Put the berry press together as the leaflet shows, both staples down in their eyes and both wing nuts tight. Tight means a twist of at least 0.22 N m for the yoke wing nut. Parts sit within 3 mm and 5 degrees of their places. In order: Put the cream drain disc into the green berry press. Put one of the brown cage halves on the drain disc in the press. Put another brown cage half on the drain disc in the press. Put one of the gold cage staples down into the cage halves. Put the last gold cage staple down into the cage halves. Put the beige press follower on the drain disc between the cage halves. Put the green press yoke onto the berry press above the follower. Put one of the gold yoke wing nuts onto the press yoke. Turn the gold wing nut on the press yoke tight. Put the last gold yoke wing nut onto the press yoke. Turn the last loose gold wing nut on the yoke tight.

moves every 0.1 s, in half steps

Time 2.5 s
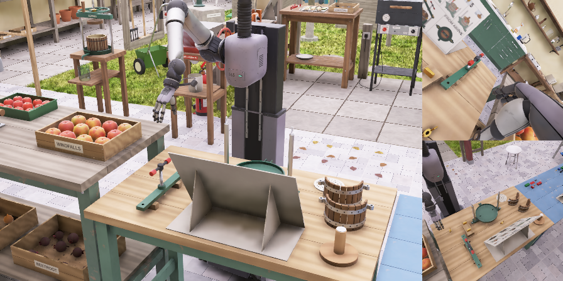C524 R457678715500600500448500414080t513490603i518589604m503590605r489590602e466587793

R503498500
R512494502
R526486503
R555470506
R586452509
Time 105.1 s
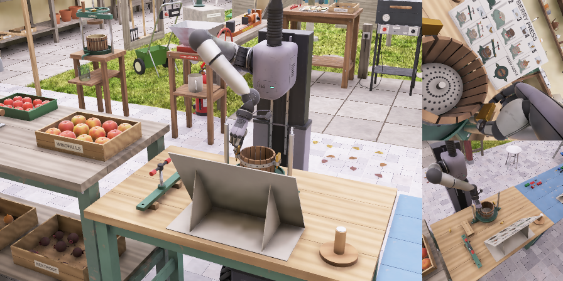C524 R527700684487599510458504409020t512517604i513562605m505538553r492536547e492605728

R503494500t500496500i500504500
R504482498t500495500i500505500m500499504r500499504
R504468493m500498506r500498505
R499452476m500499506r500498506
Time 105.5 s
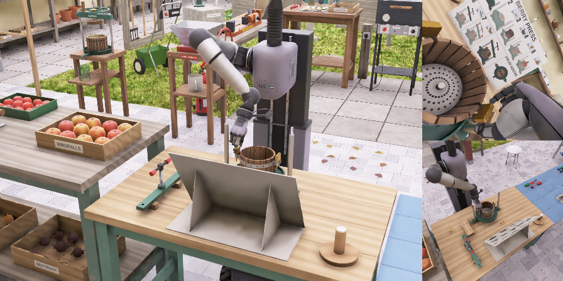C524 R527698683487599510458504409027t512512604i513567605m505537556r492535550e492604729

R491446451497498497500m500500505r500499505
R476456416497494495500m500500504
R460472385495492493500e484520500
R450490366494490492500r500500501
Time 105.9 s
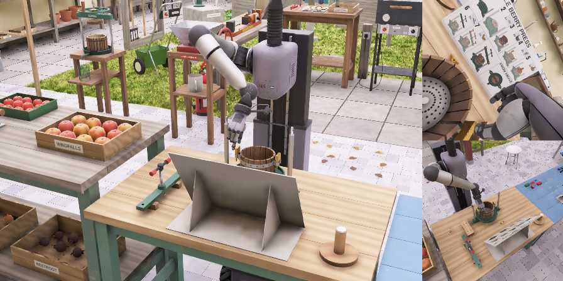C524 R524692673489599509460504408028t512511604i513567605m505536562r492534555e491603731

R447500366494490492500
R455504388494490492500
R468504419
R483502452
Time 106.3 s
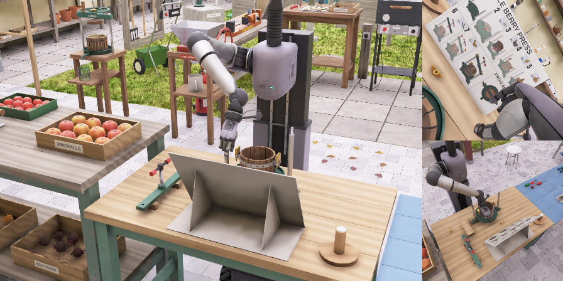C524 R518692657493600507464503407028t512511604i513567605m505536562r492534555e490609728

hold
R498500490
hold
hold
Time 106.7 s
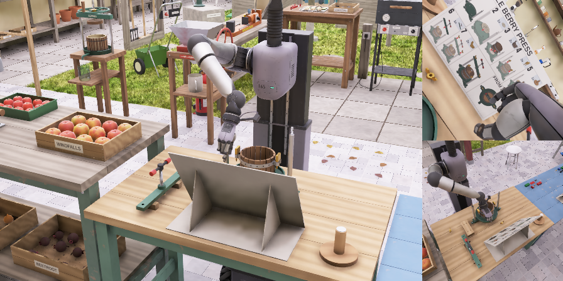C524 R516692652493600505465503406028t512511604i513567605m505536562r492534555e490610727

hold
hold
R502498501 B505506506
B512515517
B521527530
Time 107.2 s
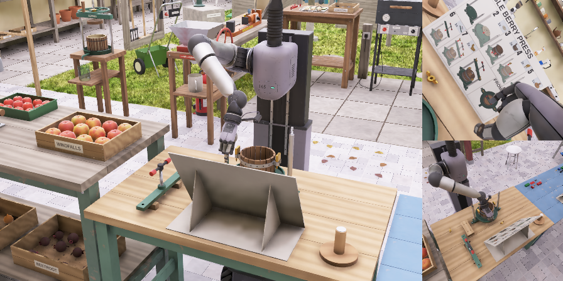C524 R519692649494600505467502406028t512511604i513567605m505536562r492534555e493610723

B528537541
B534546550
B537551556
B539553558
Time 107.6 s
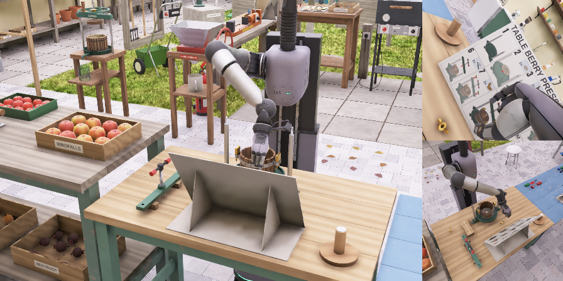C524 R544692627493600504478503403028t512511604i513567605m505536562r492534555e512610694

B538552557
B536549553
B531542547
B525533537
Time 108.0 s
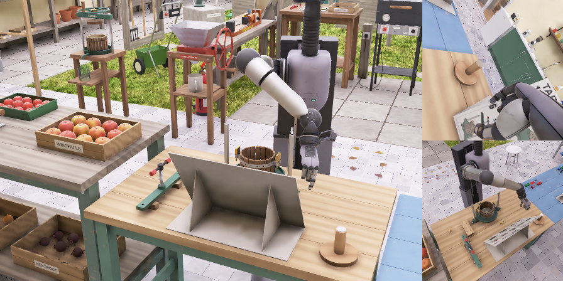C524 R585693600492600503495503400028t512511604i513567605m505536562r492534555e537610664

B517523526
B509511512
hold
hold
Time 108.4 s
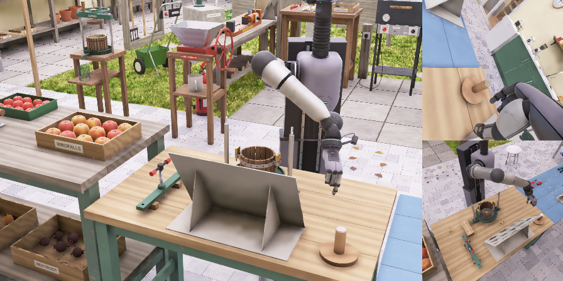C524 R597692594492600503500503400028t512511604i513567605m505536562r492534555e546610656

hold
hold
hold
hold
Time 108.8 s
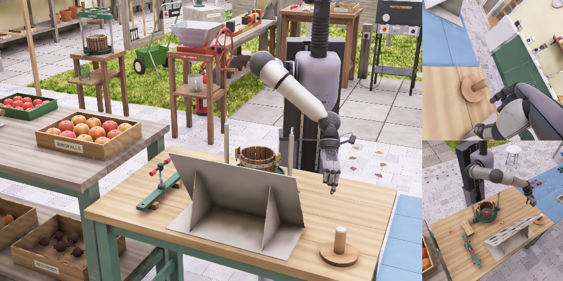C524 R596692594492600503500503400028t512511604i513567605m505536562r492534555e546610656

hold
R501502486498498499500t500498500i500502500
R504508464500496497500
R505518424499494494500
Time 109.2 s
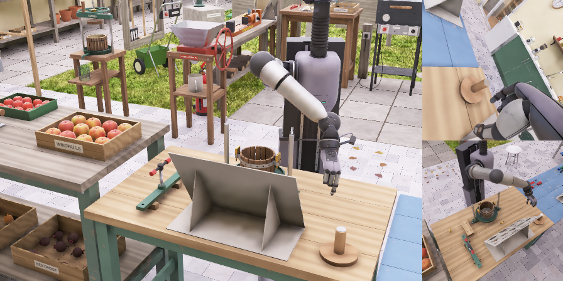C524 R596693593492600502500502400030t512510604i513569605m505536562r492534555e546611655

R508526390498492493500
R508532364496488489500
R509534354496488489500
R506528376495490491500
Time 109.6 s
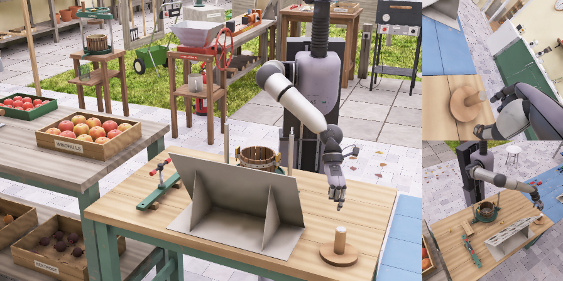C524 R597697575497600502505502400030t512510604i513569605m505536562r492534555e553622650

R505522406495492493500
R502512444
hold
hold
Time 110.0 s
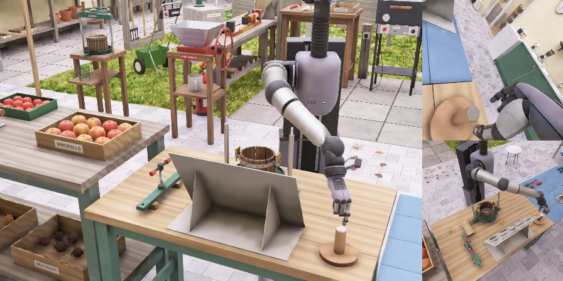C524 R598700563500600501509501400030t512510604i513569605m505536562r492534555e559633648

R500500497498500499500
hold
hold
R504506501
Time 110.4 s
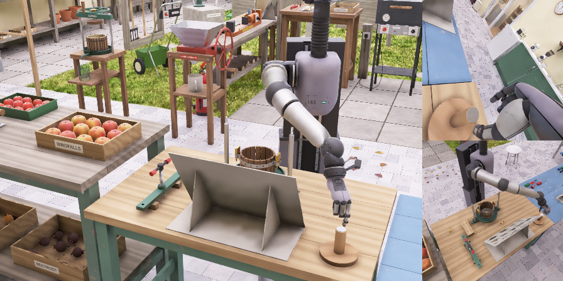C524 R598700562500600500509500400030t512510604i513569605m505536562r492534555e560634648

R504516501
R507534501
R507550501
R504558501
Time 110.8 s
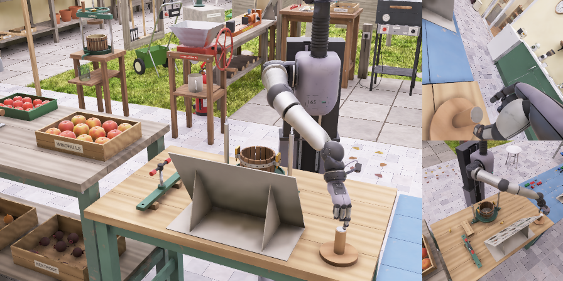C524 R598704562500600500509500400030t512510604i513569605m505536562r492534555e561637648

R503560503
R502548501
R502536501
R502522501
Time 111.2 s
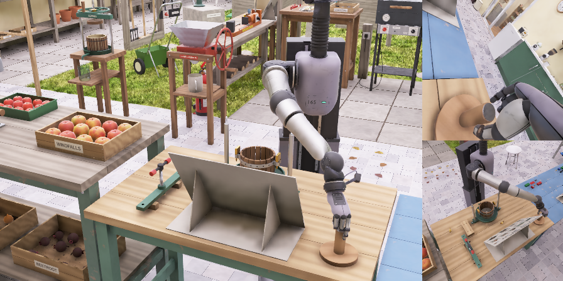C524 R599712562500600500509500400030t512510604i513569605m505536562r492534555e564642648

hold
hold
hold
hold
Rt500505500i500496500
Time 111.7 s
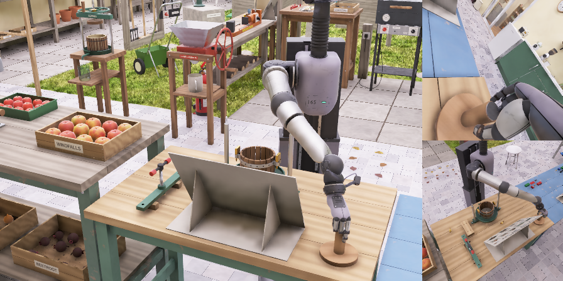C524 R599714562500600500509500400030t512510604i513569605m505536562r492534555e564644648

Rt500513500i500488500
Ri500488500
Rt500502500i500496500
Rt501503500i501496499m500500499r500500499
Rt502512497i502488496m500500498r500500498
Rt502519495i502481494m500500497r500500497
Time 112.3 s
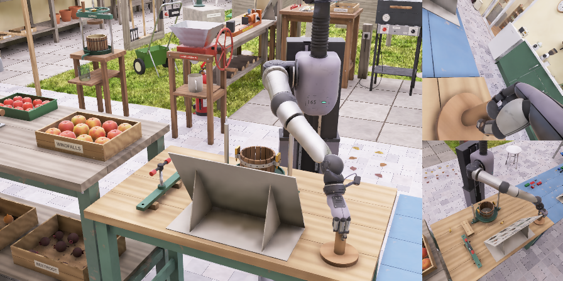C524 R599714562500600500509500400016t512519604i513559605m505536561r492534554e564644648

Ri502483495m500500497
R500494503t502520494i503481494m500500497r500500498
R500480503m500500497r500500498
R501460506r500500498
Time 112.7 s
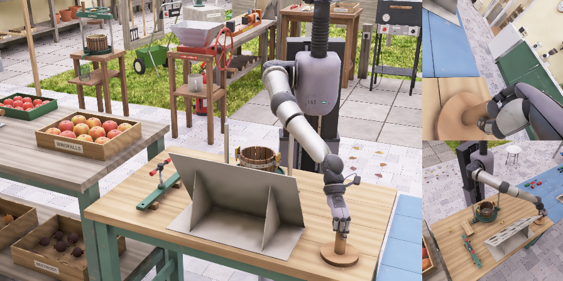C524 R599714562500600500509500400014t513520604i513559605m505536557r492534551e564643648

R505432519i502480494m500500497r500500498
R511408540500498500500
R520388571m500500498r500501498
R527378600500496500500
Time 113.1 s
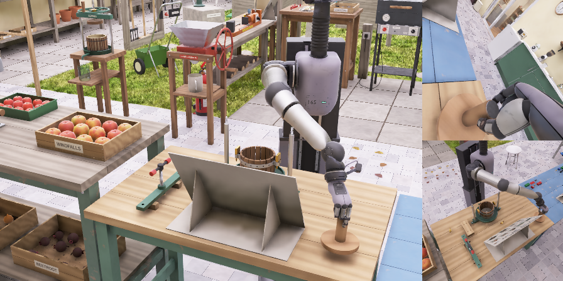C524 R600703566500600500509500400014t513520604i512558605m506536554r492534549e558632648

R532372622500496500500
R534372632500496500500t501520494m500501499r500501499
R534374634500496500500
R532382628
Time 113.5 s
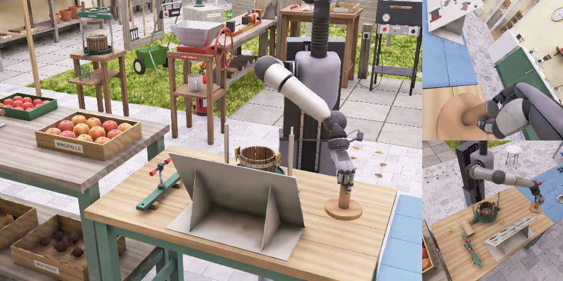C524 R604684584500600499511499401015t512520604i512558605m506537553r492535548e549611655

R527402605502496501500
R520426579
R515456548
R508476525
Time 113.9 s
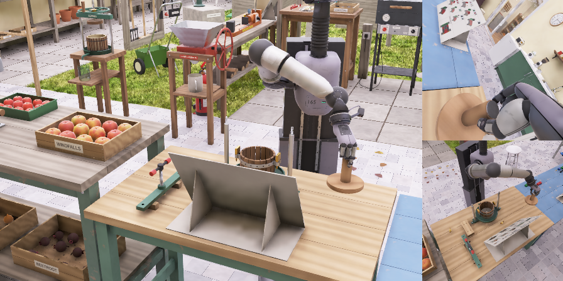C524 R608671597500600499513499401015t512520604i512558605m506537553r492535548e546601661

R504490511
hold
hold
hold
